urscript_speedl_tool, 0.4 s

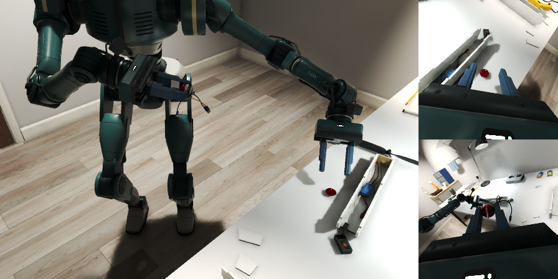R -56 332 627, 97 21 -16, -20 18 -96, 27. L 315 560 636, -18 61 -77, -97 -1 23, 50. Camera 631, 0 59 81, 100 0 0

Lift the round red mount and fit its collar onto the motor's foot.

speedl(in_tool([0.002, -0.002, -0.001, 0.00, 0.00, 0.00]), a=5) # right
rq_move(255) # right
speedl(in_tool([-0.001, -0.003, 0.000, 0.02, -0.01, -0.02]), a=5) # left
rq_move(139) # left
